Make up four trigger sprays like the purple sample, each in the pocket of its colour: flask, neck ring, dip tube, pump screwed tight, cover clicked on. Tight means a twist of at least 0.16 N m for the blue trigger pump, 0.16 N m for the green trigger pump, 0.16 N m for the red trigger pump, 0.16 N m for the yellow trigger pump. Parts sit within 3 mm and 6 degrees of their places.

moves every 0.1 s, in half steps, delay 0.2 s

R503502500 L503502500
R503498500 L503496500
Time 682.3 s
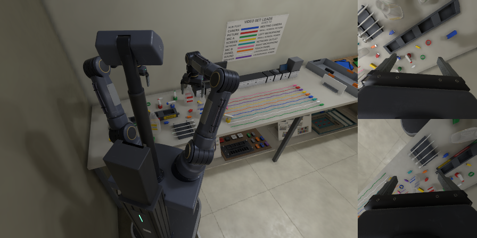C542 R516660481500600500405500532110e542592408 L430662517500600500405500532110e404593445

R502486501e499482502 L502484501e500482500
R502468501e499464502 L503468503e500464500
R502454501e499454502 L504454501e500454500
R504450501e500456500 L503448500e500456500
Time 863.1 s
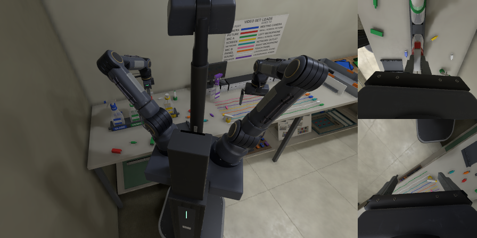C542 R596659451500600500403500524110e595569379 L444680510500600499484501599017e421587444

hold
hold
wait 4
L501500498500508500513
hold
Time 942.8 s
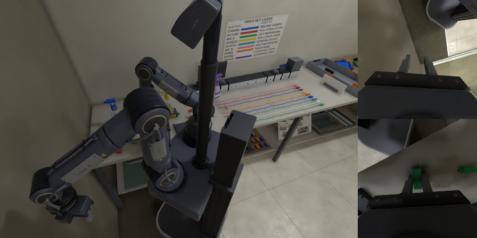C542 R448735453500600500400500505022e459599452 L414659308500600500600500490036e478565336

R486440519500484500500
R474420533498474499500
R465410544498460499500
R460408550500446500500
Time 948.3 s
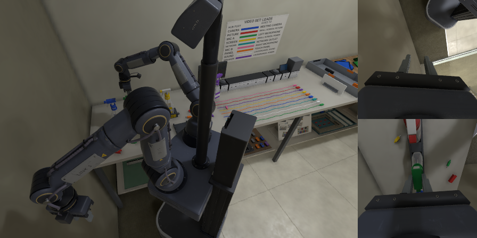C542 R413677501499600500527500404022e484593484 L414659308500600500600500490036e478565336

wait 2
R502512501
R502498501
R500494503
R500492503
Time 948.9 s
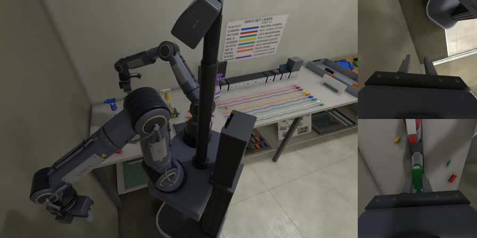C542 R413677501500600500527500404022e484593484 L414659308500600500600500490036e478565336

hold
hold
hold
R500508503
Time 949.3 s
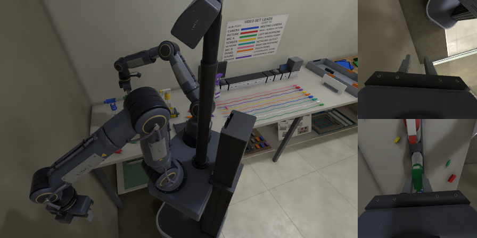C542 R413676501500600500527500404022e485592484 L414659308500600500600500490036e478565336

R500512503
hold
R500506503500500500514
hold
hold
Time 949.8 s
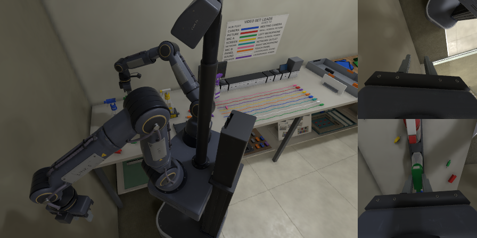C542 R413677501500600500527500404022e484592484 L414659308500600500600500490036e478565336

hold
hold
hold
hold
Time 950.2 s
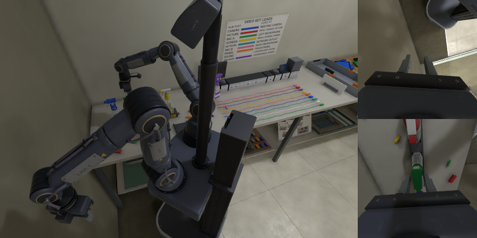C542 R413677501500600500527500404036e484592484 L414659308500600500600500490036e478565336

hold
R500488503
R498470499500500500505
R493462483500502500500
R488468465500504500500
R477498435500506500500
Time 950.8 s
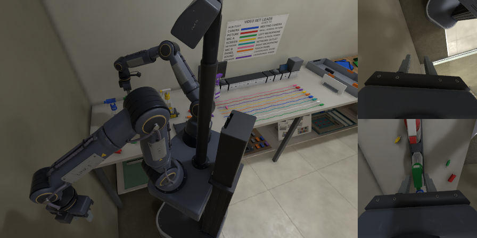C542 R413674501499600500527500404036e485591483 L414659308500600500600500490036e478565336

R471530411500508500500
R467552397498512499500
R465560396498518499500
R467562400500522500500
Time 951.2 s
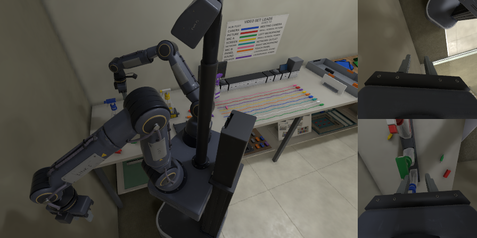C542 R408672488499600500523500403041e482590478 L414659308500600500600500490036e478565336

R465566396499524502500
R467568400499524502500
R469570404500524500500
R469576404500524500500
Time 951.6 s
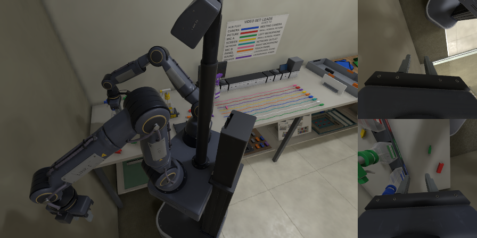C542 R401685465500600500507500400041e471593469 L414659308500600500600500490036e478565336

R471582411500520500500
R474592422499516502500
R477598432499512502500
R484592457499508502500
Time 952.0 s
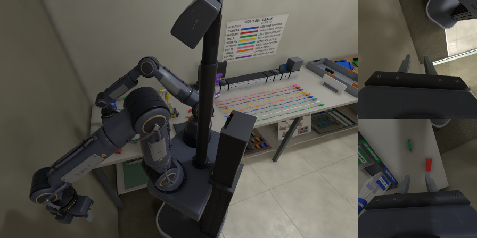C542 R394701445501600500491500400041e459601457 L414659308500600500600500490036e478565336

R493584475500506500500
R498558493
R500536500
R499518504
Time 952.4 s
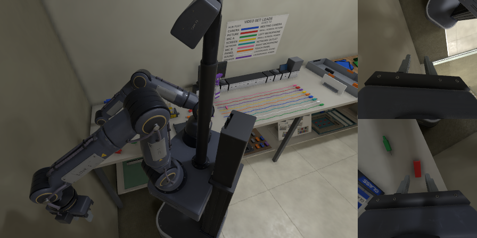C542 R391720434500600500483500401041e450614449 L414659308500600500600500490036e478565336

hold
hold
hold
hold
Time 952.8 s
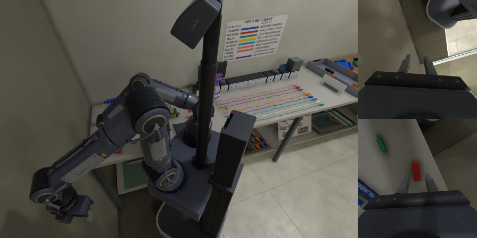C542 R391725433500600500483500401041e449616448 L414659308500600500600500490036e478565336

hold
R502502501
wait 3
R502516504499498502500
R503530505
R505544504500498500500
R502548501500498500485
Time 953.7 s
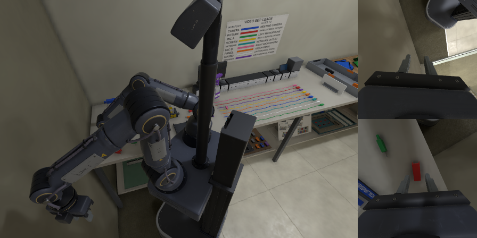C542 R391725433500600500484500401041e449617449 L414659308500600500600500490036e478565336

R499536502
R499524502
hold
hold
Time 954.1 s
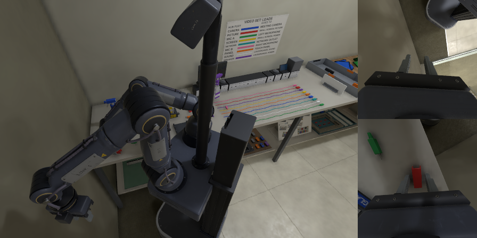C542 R391734434500600500485500401041e447622448 L414659308500600500600500490036e478565336

R500502503
R500502503500500500487
hold
hold
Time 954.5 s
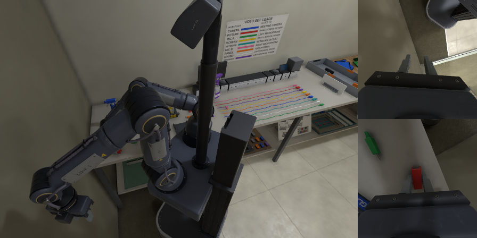C542 R391735434500600500485500401026e447623448 L414659308500600500600500490036e478565336

hold
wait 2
R502486501
R505464507
R517436523500498500500
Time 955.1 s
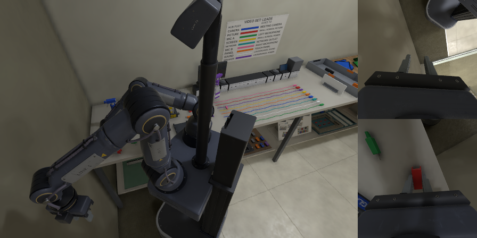C542 R391735434500600500485500401022e447623448 L414659308500600500600500490036e478565336

R530416542500496500500
R546408560498492499500e555418553
R555414571498490499500e564422561
R561418579500488500500e572424560
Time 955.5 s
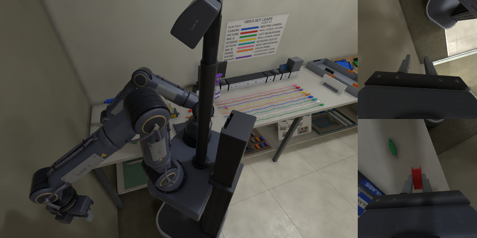C542 R396719439499600500487500401022e452611452 L414659308500600500600500490036e478565336

R564422579501486498500
R566422583500484497500
R563426581500482497500
R563424581500480500500
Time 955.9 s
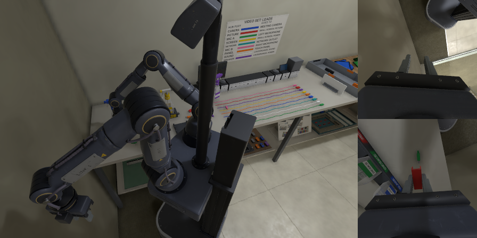C542 R409701456499600500497500400022e467595465 L414659308500600500600500490036e478565336

R563424581500480500500
R561424582498482499500
R560426581500484497500
R563426581501486498500
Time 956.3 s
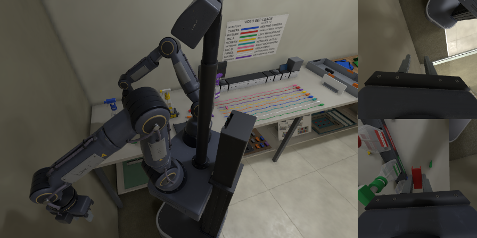C542 R423684473498600500511500401022e487584474 L414659308500600500600500490036e478565336

R563426581500488500500
R561434579500490500500
R555450574498494499500
R546482560500496497500
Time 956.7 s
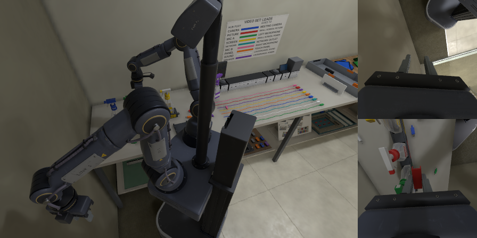C542 R437667489498600500521500402022e505577477 L414659308500600500600500490036e478565336

R530514542501496498500
R514528523
R505528512
R500520503
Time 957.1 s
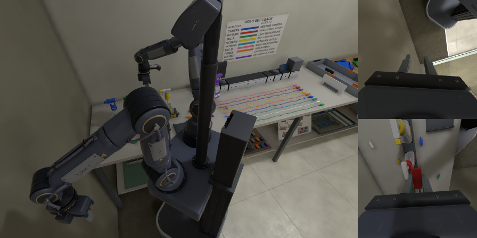C542 R445664500500600500525500403022e513576477 L414659308500600500600500490036e478565336

R499510502
hold
R499504504
hold
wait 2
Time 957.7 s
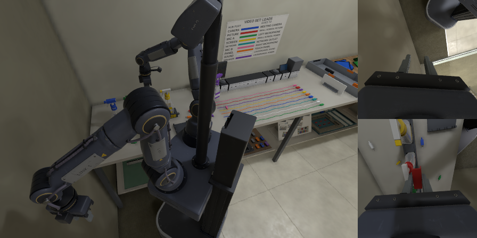C542 R446667501499600500525500403022e513576478 L414659308500600500600500490036e478565336

hold
hold
R499506502
hold
R499504504
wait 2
R494510519510498504500
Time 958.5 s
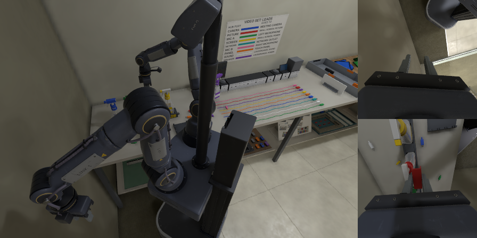C542 R445668501499600500525500403022e512576478 L414659308500600500600500490036e478565336

R489516538520496507500
R487516542526498509500
R490514533526500509500
R494514522520500507500
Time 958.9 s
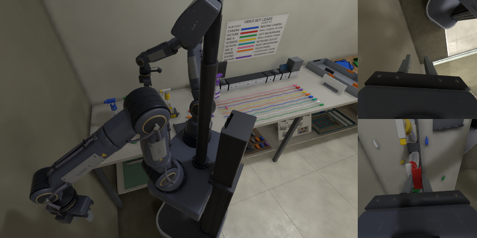C542 R444669505497600507526508404022e512576478 L414659308500600500600500490036e478565336

R496516510513500503500
R499516504
R500516503
R499512507
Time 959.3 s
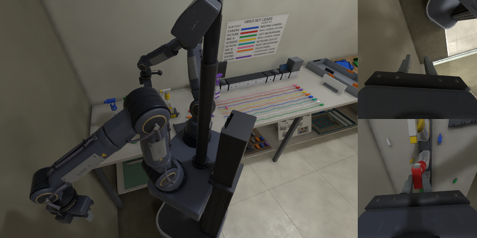C542 R443671509492597522525523406022e512576476 L414659308500600500600500490036e478565336

R498506509
R498508509489500498500
R498510506478500494500
R499514504472500492500
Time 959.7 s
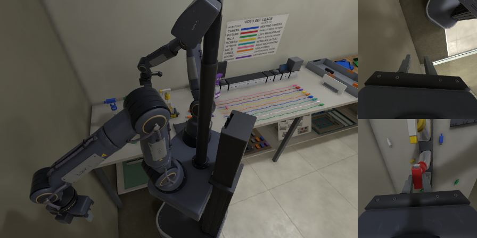C542 R443673510493597523525524406022e511576477 L414659308500600500600500490036e478565336

R499518502473498495500
R500522500477498496500
R500520500484500497500
R499506502493500499500
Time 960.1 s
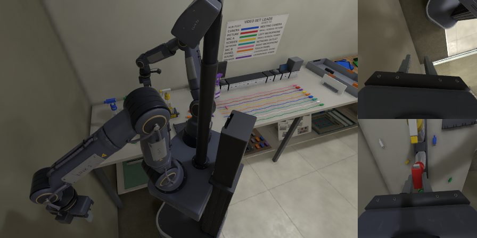C542 R443673510497600507526507404022e509579481 L414659308500600500600500490036e478565336

hold
R500502503
R499502502
R499504502
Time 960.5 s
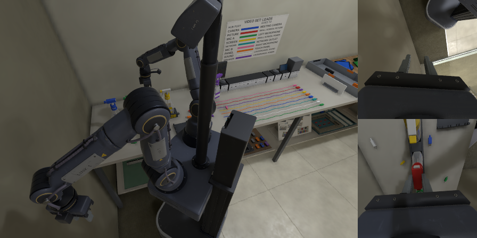C542 R443676510498600499526500403022e507581484 L414659308500600500600500490036e478565336

R500512503
R500520503
R500522503
R500526503
R500530503
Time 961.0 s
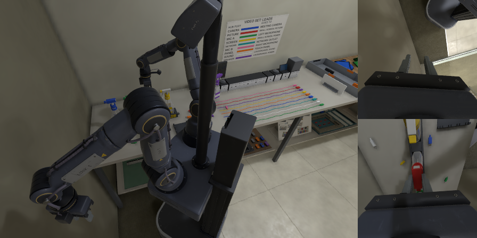C542 R443676510498600500526500404022e507581484 L414659308500600500600500490036e478565336

R500532503
hold
hold
R502514501
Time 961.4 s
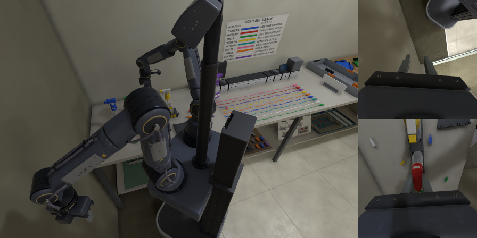C542 R443677510498600500526500403022e507581484 L414659307500600500600500490036e478565336

R502498501
R500494503
R500494503
hold
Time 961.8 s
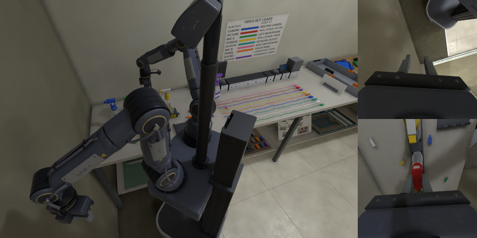C542 R443677510498600500526500403022e507581484 L414659308501600500600500490036e478566336

hold
hold
R499506502
R499510502
R500510503
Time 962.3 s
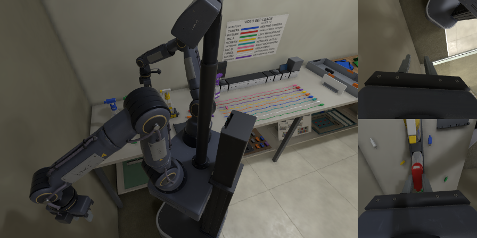C542 R443675510498600500526500404022e507581484 L414659308500600500600500490036e478565336

R500508503498500499514
hold
hold
hold
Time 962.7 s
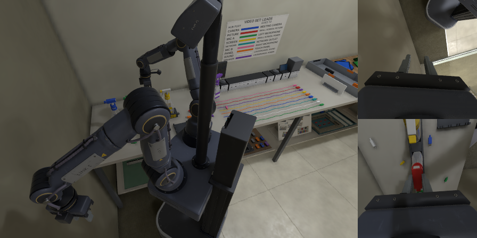C542 R443677510499600499526500404022e507581484 L414659308500600500600500490036e478565336

hold
hold
R500486503
R503466505500502500505
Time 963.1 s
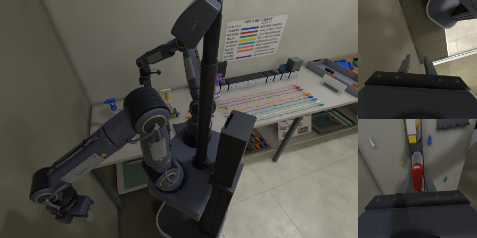C542 R443677510499600499526499404036e507582484 L414659308500600500600500490036e478565336

R522450514500506500500
R549446523500508500500
R584462538500514500500
R606482549500518500500
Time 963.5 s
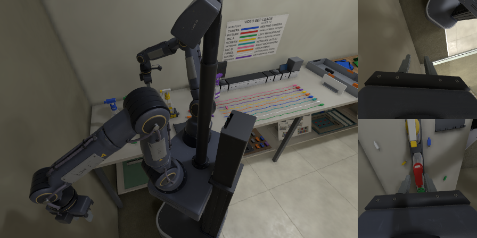C542 R446668512499600499523500403036e510579482 L414659308500600500600500490036e478565336

R616496555500524500500
R617504554498528499500
R617508554498534499500
R616508553498540499500
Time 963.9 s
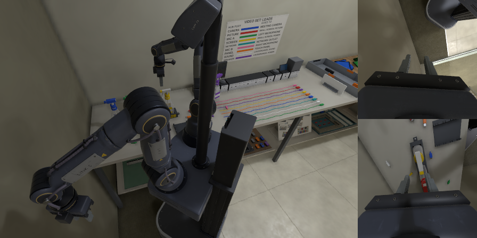C542 R469664521498600500508500400041e524575477 L414659308500600500600500490036e478565336

R617510554501546498500
R619512555501550498500
R616520553498552499500
R612530551498552499500
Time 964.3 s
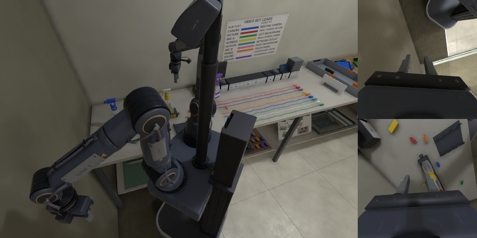C542 R494665532499600500478500402041e532573473 L414659308500600500600500490036e478565336

R609546552498552499500
R603562549500550500500
R590578543501546498500
R581594538501542498500
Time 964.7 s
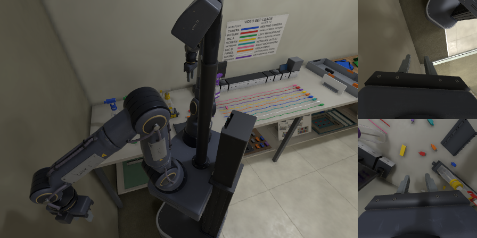C542 R518672542499600499443499418041e533574476 L414659308500600500600500490036e478565336

R563610531500536500500
R547620525500530500500
R531628516500524497500
R518630510501520498500
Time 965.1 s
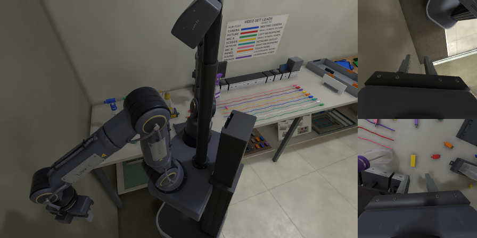C542 R534692549499600500421499438041e532582488 L414659308500600500600500490036e478565336

R508614507500514500500
R502596504500510500500
R497566503
R499542502
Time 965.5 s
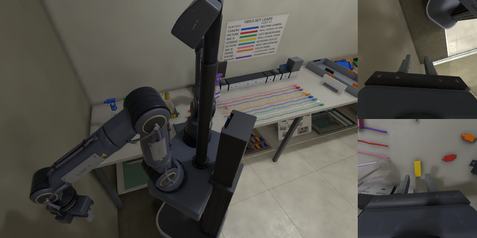C542 R538717551499600499414499450041e531596503 L414659308500600500600500490036e478565336

R497522503
hold
hold
hold
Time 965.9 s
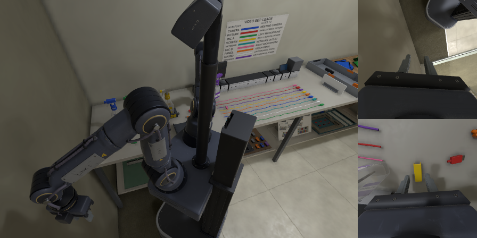C542 R538725551500600500413500451041e531602507 L414659308500600500600500490036e478565336

hold
R497516503500502500500
R495532503
R496544502
R499548502500500500485
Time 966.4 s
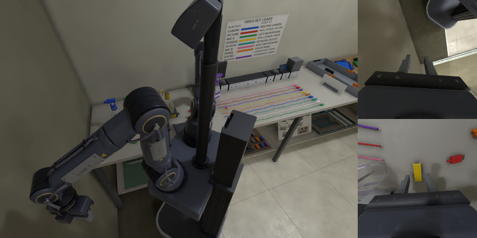C542 R538725551499600500413500451041e530603508 L414659308500600500600500490036e478565336

R500538503
R500524503
R500512503
hold
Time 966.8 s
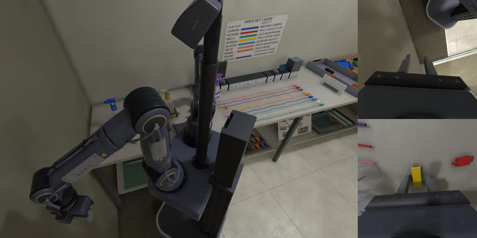C542 R537734551499600500413500451034e530609511 L414659308500600500600500490036e478565336

hold
R499504502500500500487
hold
hold
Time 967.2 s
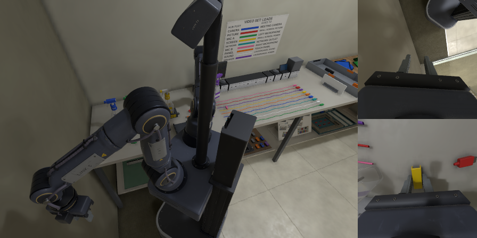C542 R537735551499600500413500451026e530610512 L414659308500600500600500490036e478565336

hold
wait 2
R499488502
R494468500498498499500
R476442495498490499500
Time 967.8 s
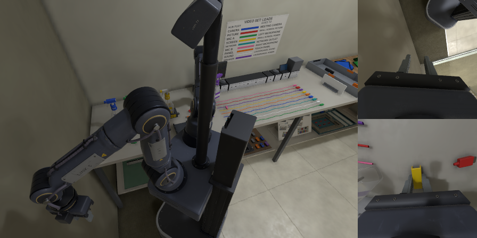C542 R537735551499600500413500451022e530610511 L414659308500600500600500490036e478565336

R452426485500484500500
R433416479500476500500
R424418474498468499500
R423420476498458499500
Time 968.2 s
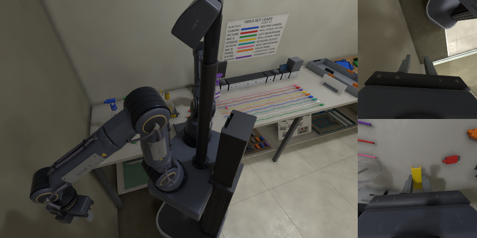C542 R532723549500600501416500446022e528600506 L414659308500600500600500490036e478565336

R422418475499450502500
R424422474499444502500
R424424474500440500500
R425426477498438499500
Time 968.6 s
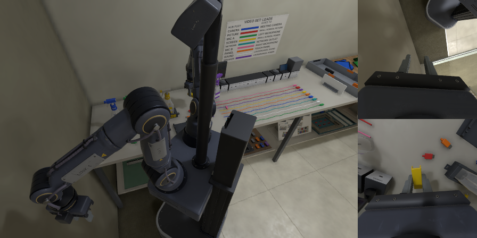C542 R516705543500600501435500424022e524587494 L414659308500600500600500490036e478565336

R425424477498438499500
R423422476499440502500
R423424476499446502500
R423424476499454502500
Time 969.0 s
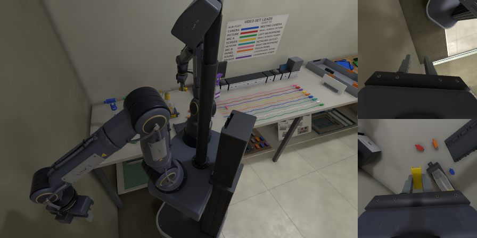C542 R500687538500600500476500403022e525579484 L414659308500600500600500490036e478565336

R420422476500460500500
R423432476500470500500
R429450478498480499500
R445484484497488500500
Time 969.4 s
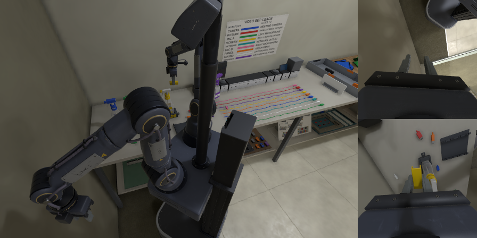C542 R483670532499600500512500401022e526575478 L414659308500600500600500490036e478565336

R462514489499492502500
R481528497
R493526502500498500500
R500520503
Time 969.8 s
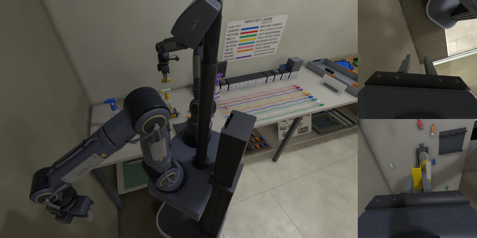C542 R471664528499600499523500403022e523575478 L414659308500600500600500490036e478565336

hold
R500506503
hold
hold
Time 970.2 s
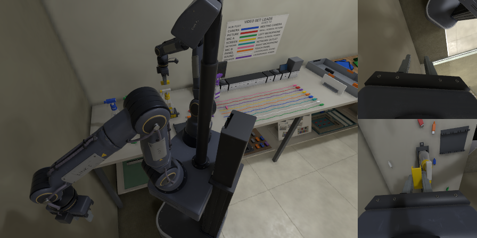C542 R471667527499600500524500403022e522576479 L414659308500600500600500490036e478565336

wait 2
R503510484489498498500
R508516467477496493500
R509518465472498492500
R506516471472500492500
